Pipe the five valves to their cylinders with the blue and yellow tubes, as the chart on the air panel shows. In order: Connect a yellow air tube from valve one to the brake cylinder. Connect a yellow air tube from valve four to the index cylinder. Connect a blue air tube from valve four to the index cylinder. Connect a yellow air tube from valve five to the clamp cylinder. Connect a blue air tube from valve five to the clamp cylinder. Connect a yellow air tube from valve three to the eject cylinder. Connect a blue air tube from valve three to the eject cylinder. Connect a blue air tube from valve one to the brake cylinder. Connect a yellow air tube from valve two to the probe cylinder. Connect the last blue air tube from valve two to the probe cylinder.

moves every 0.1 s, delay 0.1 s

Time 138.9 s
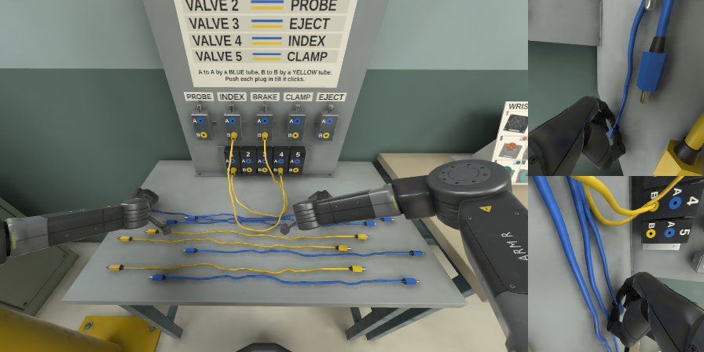C542 R559642358571570508489500599002t517534606i518558607m506544569r490540561l479539556e587561304 L387642362430570516478501402001t518465605i518441607m507457569r490460561l479460555e377565276 E500538

Rt503521487m500500497r500500497l500500498 Lm500500497r500500497l500500498
hold
Rt503521487i505479486m500500497r500501497l500501498 Lm500500497r500499498l500499498
R501497499 L499497499
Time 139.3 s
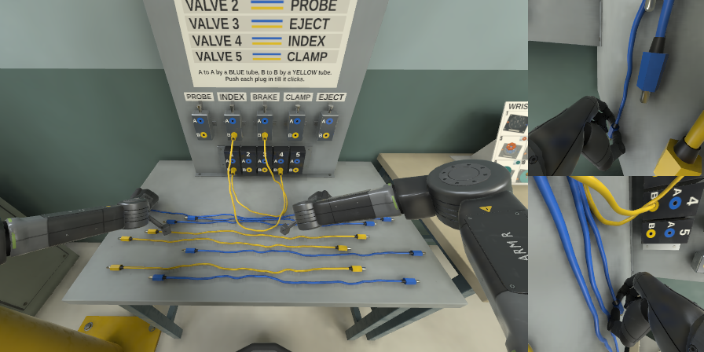C542 R559642358571570508488500599002t517534606i518559607m506544565r491541558l479540553e587561304 L387642362430570516478500402001t518465605i518441607m507457565r491460558l479459552e377565276 E500538

R501489499 L499491499
R501479499500498500500t503522487i505478486m500501498r499501499l500501499 L500481499500501500500i505521486m500499499r499499499l500499499
R499470498500494501500t502518490i504481489l500501499 L502472498500502500500t501485491i504517489m500499499
R497468495500489502500t501514493i503485492m500501498r499501498l500501498 L508466498500506499500t500489494i503513492m500499498r500499498l500499498
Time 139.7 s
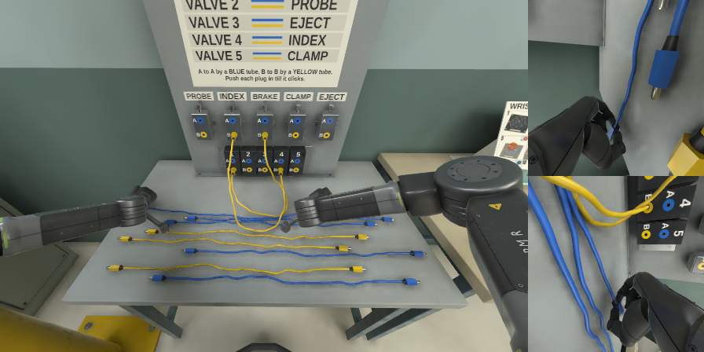C542 R558635357571570510485500599002t518534606i518558608m506544563r490542557l478541552e590557302 L387636361430570516477500403002t519465605i518441607m507456563r490459557l478458551e375563273 E500538

R494469493500484504500t501510495i502489494m500501498 L517463498500511498500t499493496i502510495m500499498
R490473491500481504500m500501499r500502499 L527464499500515497500m500499499r500499499e492483487
R487475489500480504500 L535467499499517497500r499498500l500500501
R485477488500479504500 L539469499499517496500
